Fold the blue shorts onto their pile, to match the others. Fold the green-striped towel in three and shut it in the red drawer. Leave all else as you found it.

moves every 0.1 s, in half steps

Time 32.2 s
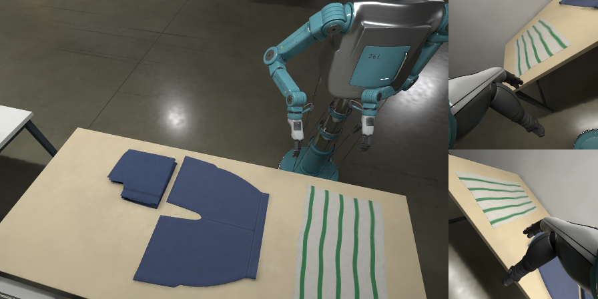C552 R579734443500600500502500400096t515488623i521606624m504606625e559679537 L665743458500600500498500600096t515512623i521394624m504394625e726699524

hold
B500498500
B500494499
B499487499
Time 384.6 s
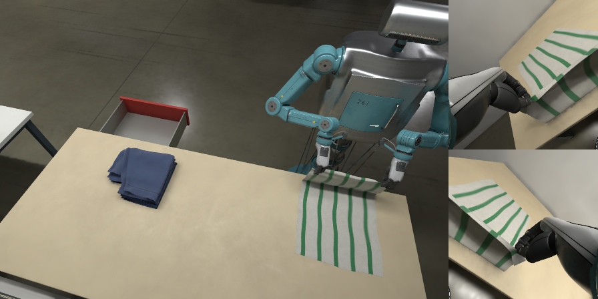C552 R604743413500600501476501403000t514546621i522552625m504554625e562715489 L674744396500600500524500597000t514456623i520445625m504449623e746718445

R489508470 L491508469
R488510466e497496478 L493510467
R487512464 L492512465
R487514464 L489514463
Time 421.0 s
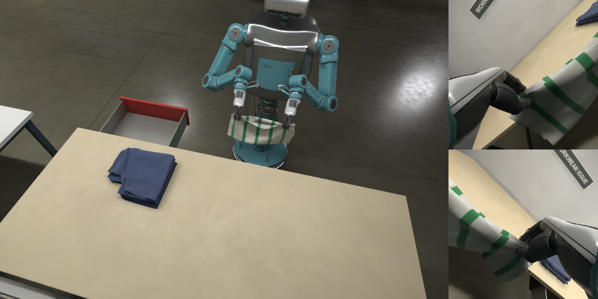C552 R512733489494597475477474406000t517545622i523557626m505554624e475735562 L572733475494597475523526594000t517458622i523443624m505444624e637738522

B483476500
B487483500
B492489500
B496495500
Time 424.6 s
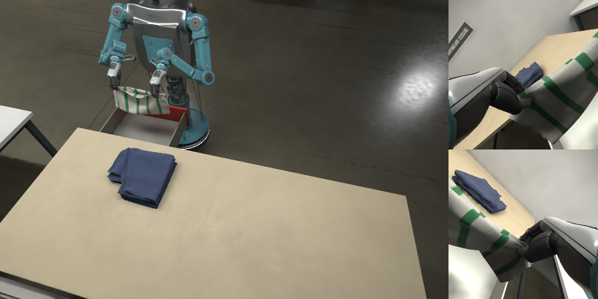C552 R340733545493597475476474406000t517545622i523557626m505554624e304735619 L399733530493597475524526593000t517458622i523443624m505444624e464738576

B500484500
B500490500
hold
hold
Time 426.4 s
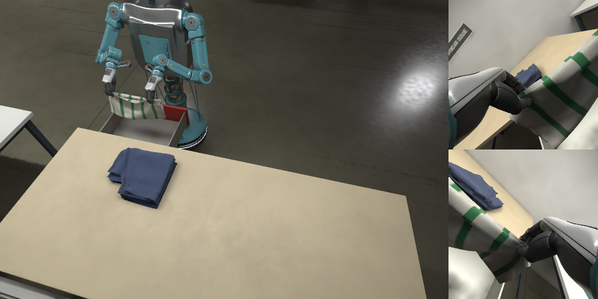C552 R333740538492596472476471407000t517545622i523557626m505554624e299736622 L393739523493596472524529593000t517458622i523443624m505444624e462738578

R492536460494500500500 L494538460494500502500
R492538458494500500500 L492540458494500502500
R491542457494500502500 L491542457494500500500
R491544457492500503500 L491544457492500501500
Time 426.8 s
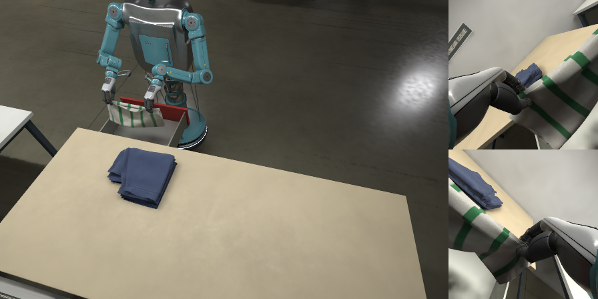C552 R331748529491594468477467408000t517545622i523557626m505554624e300737622 L391748513492594468523533592000t517458622i523443624m505444624e463739579

R491548457492500501500 L490546455492500503500
R491548457490500501500 L491548457491500503500
R491548457490500501500 L491548457491500503500e497500499
R492550458491500503500 L490548459491500503500
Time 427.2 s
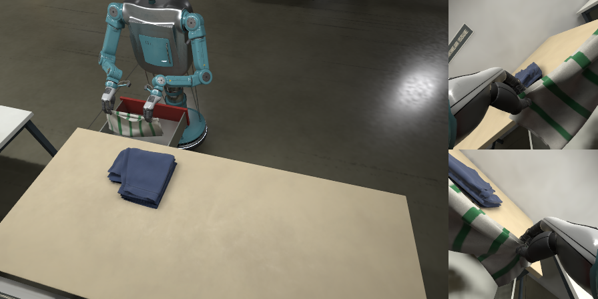C552 R330757520490592463477462410000t517545622i523557626m505554624e303738622 L390757505491593463523538590000t517458622i523443625m505444624e462739580

R490550461492500503500e510502492 L492548460492500503500i497519492
R492548465494500500500e509500490 L492548465494502502500
R493544469496500499500 L493546469
R493544475 L492544473498500501500
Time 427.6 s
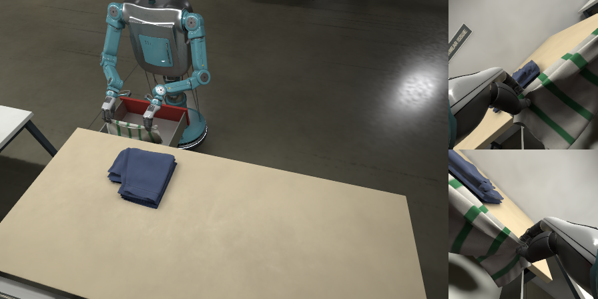C552 R328768512490591459477458412000t517545622i523557626m505554624e306738619 L388768496489591460523542588000t515458622i517443625m505445623e459739579

R494542479 L494542479m500507497
R495538480 L495538480498500501500
R496534482 L496534484
R496530489 L498530488
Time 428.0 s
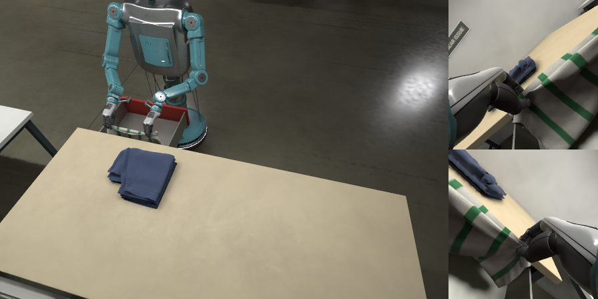C552 R327776508489591459477458412000t517545622i523557626m505554624e309739617 L386776493489591459523542588000t515458622i517443625m505446623e455740579

R497524499 L499524498502500499500
R501520508502500499500 L503518508
R503520514504500499500 L503518514504500499500
R506520517504500499500 L506520517504500499500
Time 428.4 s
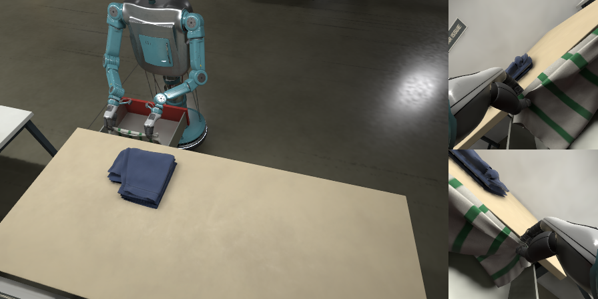C552 R327781510490591461477460411000t517545622i523557626m505554624e310739618 L387780494490591461523540589000t515458622i517443625m505446623e455740580

R505522520506500500500 L505522520506500498500
R506522523508500499500 L506522521506500500500
R505520526508500497500 L507520525508500499500
R508520529508500497500 L508522529509500497500e513504508
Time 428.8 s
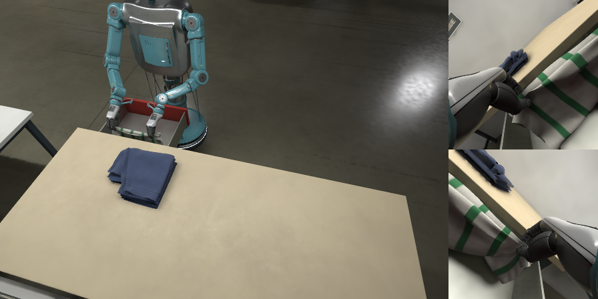C552 R328785515491593465477464410000t517545622i523557626m505554624e310741621 L388785499491593466523536590000t515458622i517443625m505446623e456742583

R509520531510500499500 L510520533509500497500e513502508
R508520535512500498500 L508520535510500499500e515504512
R506518536511500496500 L509520537512500498500
R509524537511500496500 L509522537513500495500
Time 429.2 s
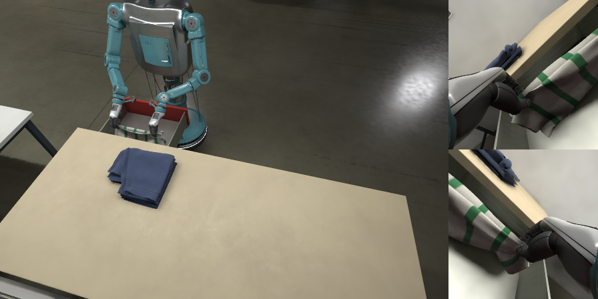C552 R330790522493596473476472407000t517545622i523557626m505554624e309742624 L390790507493596473524528593000t515458622i517443625m505446623e459742585

R510524533510500499500e492502513 L510524533511500496500
R508528533512500498500 L510528533512500498500
R507528531512500498500 L507530531512500498500
R509530531511500496500 L507528531509500497500
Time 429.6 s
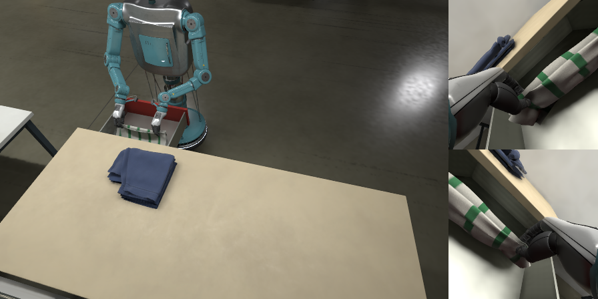C552 R332795530495598481476480405000t517545622i523557626m505554624e308742627 L392795514495598481525520595000t515458622i517443625m505446623e461744588

R508530529509500497500 L507530531509500497500
R506530530510500499500 L508530529509500497500
R506528530512500498500 L508528527512500498500
R508526527511500496500 L507526525512500498500
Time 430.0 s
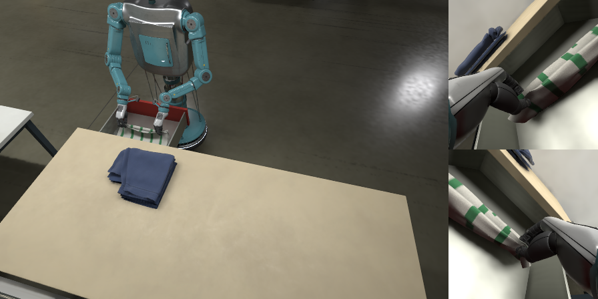C552 R333801535497599487475487404000t517545622i523557626m505554624e309743630 L394801520497599487525513596000t515458622i517443625m505446623e461745590

R507524525509500497500 L506524523511500496500
R506522523510500499500 L506522523509500497500
R506520521510500499500 L506520521510500499500
R505518520510500499500 L507520519510500499500
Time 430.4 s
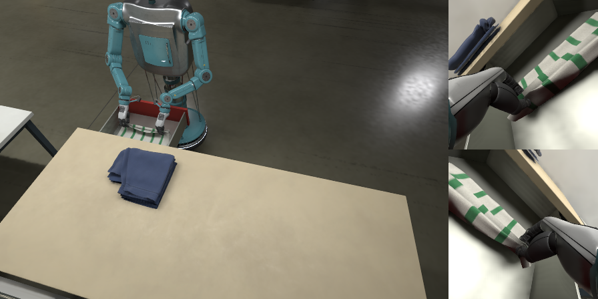C552 R335806541498600495475494403000t517545622i523557626m505554624e309744631 L395806525498600495525506597000t515458622i517443625m505446623e462745592

R504516518509500497500 L506518517509500497500
R503514514508500497500 L504514516508500497500
hold
R501504502
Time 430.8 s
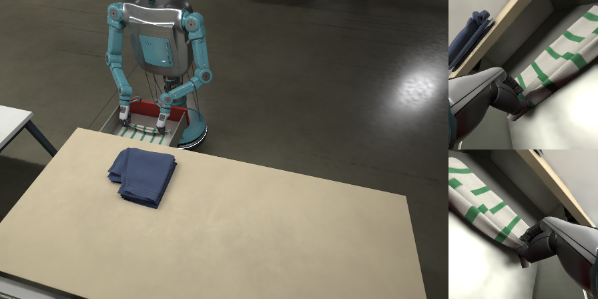C552 R336809544500600500475500403000t517545622i523557626m505554624e309744632 L396809528500600500525500597000t515458622i517443625m505446623e462745592

L500500500
hold
hold
R501502502502500499500t502524488i497479491 L501502502502500499500t503475488m500506497
R502504506504500499500t501511495i497489495m500500499 L501506504504500499500t502487494i503510495m500499499
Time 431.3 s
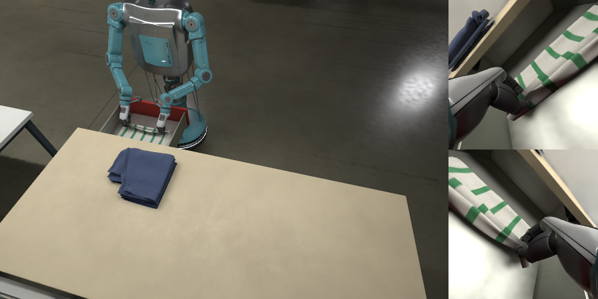C552 R336809544500600501475501403000t515545622i520557626m504554624e310744632 L396809529500600501525499597000t515458622i517443625m504445623e462745592

R502506506506500498500t500490501i500505499m500511501 L502506506504500499500t500507500i504495499m500490501
R500506506506500498500t500478502i502513499m500517501 L503506508506500498500t500519502i504486501m500488502
R502504506506500500500t500476502i501514500m500516501 L503504508508500499500t499522503i503485502m500485502
R501502508508500499500t499484502m500508501 L501502508508500499500t499515502i501490501m500491501
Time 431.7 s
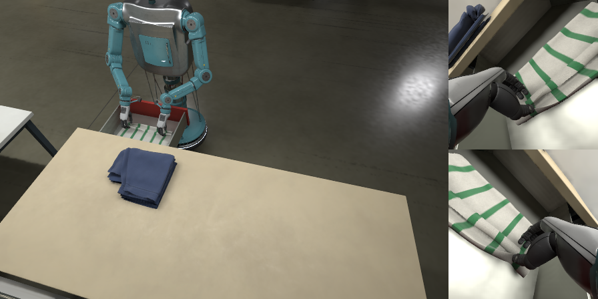C552 R336810546501600505475505403031t515524624i521570625m504571625e310744631 L396810530501600505525495597031t515476624i521430626m504430625e461745592

R503500509509500497500t500495500i500503500 L503502509508500497500t500505500i500497500
R502500512509500497500 L502500512509500497500
R505500513508500497500 L503500514508500497500
R504500516 L504500516506500500500
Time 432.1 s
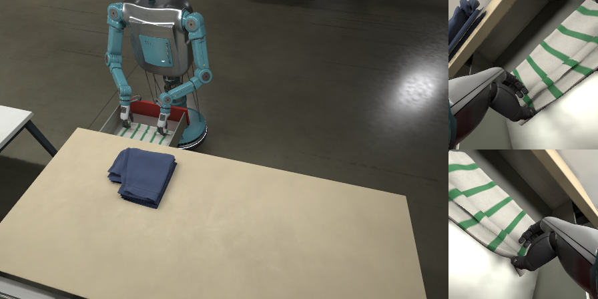C552 R337810548503599511475511404034t515523624i521571625m504572626e309744631 L397810533503599511525489596034t515478624i521428625m504428625e461745592

R505500520504500501500 L505500520506500498500e511498500
R506498521504500501500 L505498520
R506496521504500499500 L505496520502500499500
R506496521 L506494521
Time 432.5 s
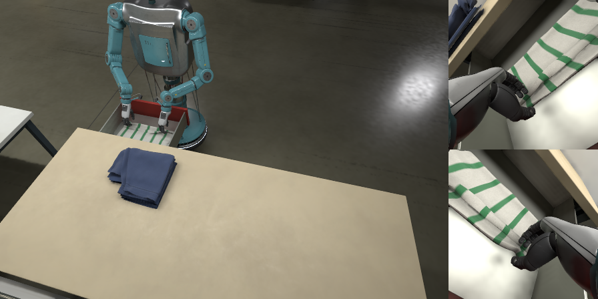C552 R338810553503599513475514404034t515523624i521571625m504572626e309744633 L398810537504599513525486596034t515478624i521428625m504428625e464745593

R505490520 L505490520
R504482518e487496511 L506484517
R502472512498500501500 L504474511
R502464506496500501500 L502462506496500501500
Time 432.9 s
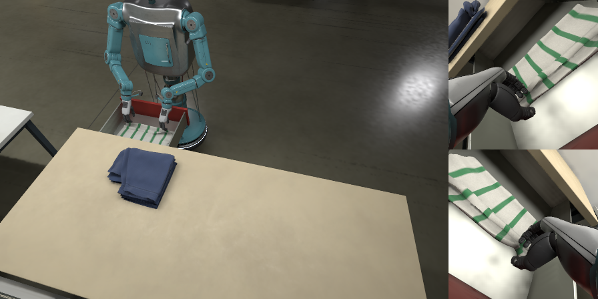C552 R339805556503599512475513404034t515523624i521571625m504572626e306744636 L399805540503599513525487596034t515478624i521428625m504428625e466745595

R501456502494500502500 L501454502494500502500
R499450498492500503500 L500448500492500501500
R498444494490500501500 L499446496488500502500
R498444494488500502500 L498444494488500502500
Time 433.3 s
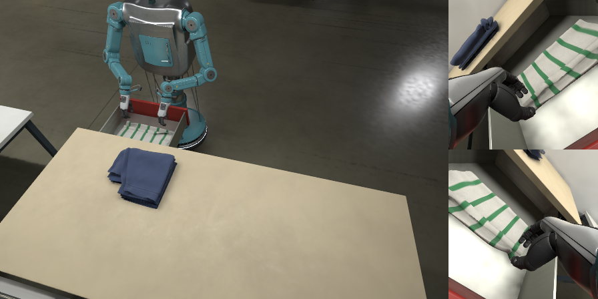C552 R338794555502600506475506403034t515523624i521571625m504572626e304743638 L399794540501600505525494597034t515478624i521428625m504428625e469745596

R499450496489500504500 L498452494489500504500
R499462496491500503500 L498462494491500503500
R499480496 L499480498
R499494498498500501500 L499492498
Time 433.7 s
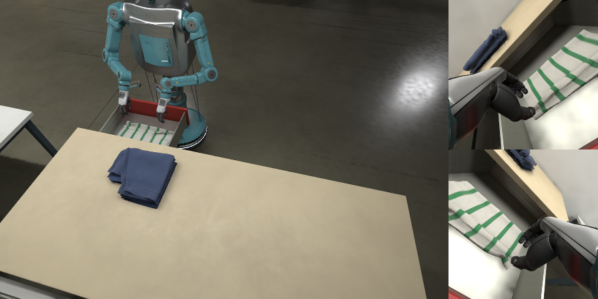C552 R338787554500600500475500403034t515523624i521571625m504572626e303743639 L399787539500600500525500597034t515478624i521428625m504428625e471745596

hold
L500500500
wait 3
L502500499
hold
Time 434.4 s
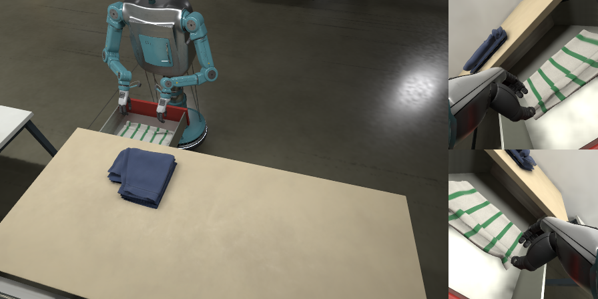C552 R338787554500600500475500403034t515523624i521571625m504572626e303743639 L399787539500600500525500597034t515478624i521428625m504428625e471744596

hold
hold
R500504489504500499500 L487502494502500499500
R501508478506500498500 L476506487506500498500
R501510472508500497500 L468508482508500497500
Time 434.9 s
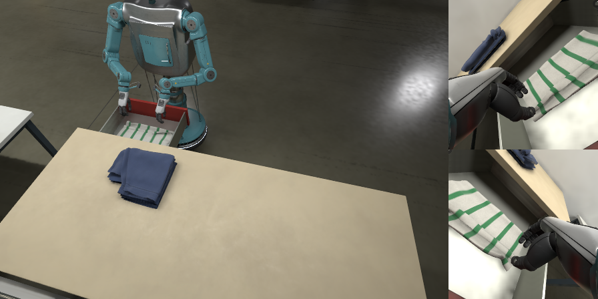C552 R338788552500600502475502403034t515523624i521571625m504572626e304743636 L396788538500600502525498597034t515478624i521428625m504428625e468745594

R500512470509500497500 L465510481509500497500
R499516467512500498500 L462514482510500499500e455496469
R499520467514500497500 L463518479512500498500
R499524467514500497500 L466522476512500498500
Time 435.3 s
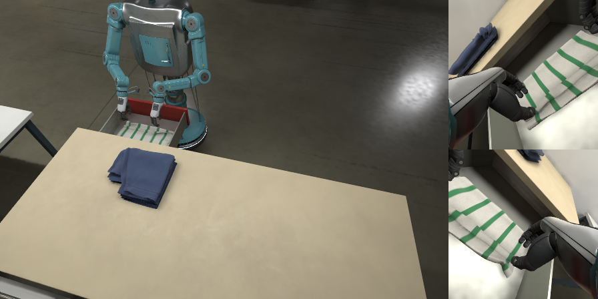C552 R338792546502599511475511404034t515523624i521571625m504572626e307742628 L389791534503599510525490596034t515478624i521428625m504428625e458744588

R500526470513500495500 L469524477512500498500
R499530473513500495500 L476528479514500497500
R498532475514500497500 L482532479514500497500
R497536480514500497500 L488536479514500497500
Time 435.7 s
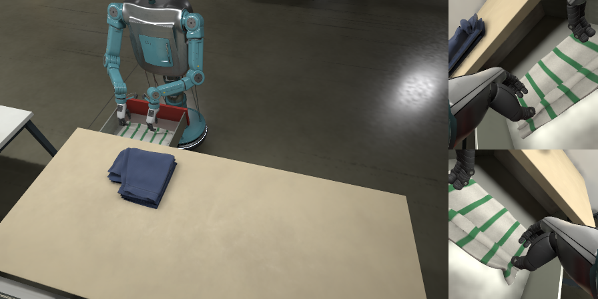C552 R338798540505598521476522405034t515523624i521571625m504572626e311740620 L384797530505598520524480595034t515478624i521428625m504428625e449742583

R496540484513500495500 L493540481512500498500
R496540489509500497500 L498542484511500496500
R497536492508500497500 L498542488511500496500
R499534498 L498538494
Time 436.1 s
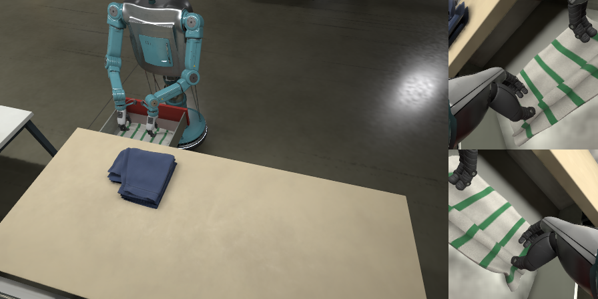C552 R337806538508595529476530408034t515523624i521571625m504572626e315739614 L383806527508595529524470592034t515478624i521428625m504428625e442739579

R500530500502500499500 L500534500
R499526504e503498497 L502530506500500500500
R502522506 L503526508
R501514510 L503516509
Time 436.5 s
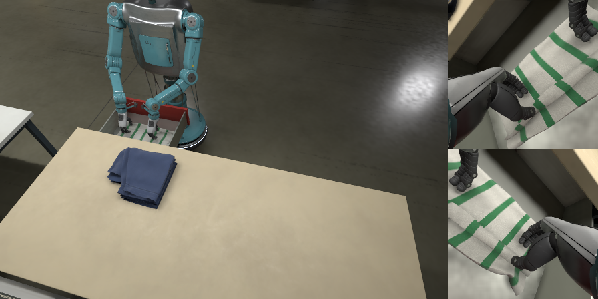C552 R337812539508595530476531408034t515523624i521571625m504572626e316739613 L383812527508595530524469592034t515478624i521428625m504428625e440739580

R505508513 L502506512
R504502516 L504500516
R504500518 L504500518
R505498520 L507500519
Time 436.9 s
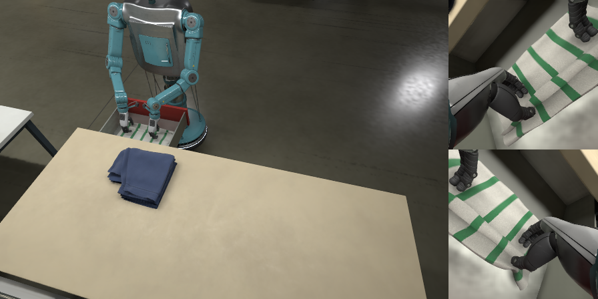C552 R338813542508595530476531408034t515523624i521571625m504572626e315740616 L383813530508595530524469592034t515478624i521428625m504428625e442740582

R505498520 L505498520
R506496521 L506496521
R506494523 L506494523
R506492523 L506492523
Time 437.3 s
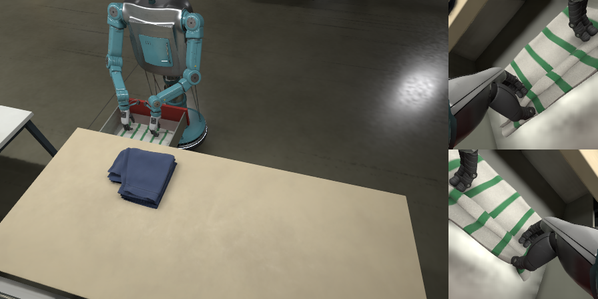C552 R339812546508595530476531408034t515523624i521571625m504572626e314742620 L385812534508595530524469592034t515478624i521428625m504428625e445742585

R507492525 L507492525
R507490525 L507490525
R505490526 L507490525
R505492526 L505492526
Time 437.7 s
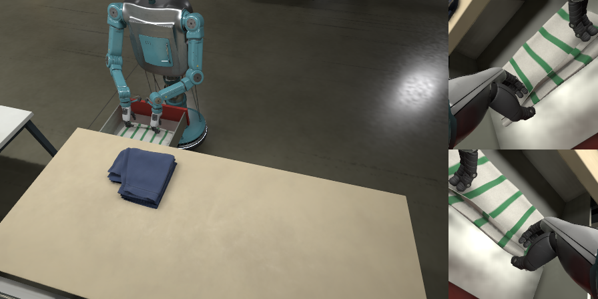C552 R341810551508595530476531408034t515523624i521571625m504572626e312743625 L386810540508595530524469592034t515478624i521428625m504428625e449744588

R507494525 L505494526e519506510
R507496525 L507496525
R507496525 L507498525
R506498523 L506498523
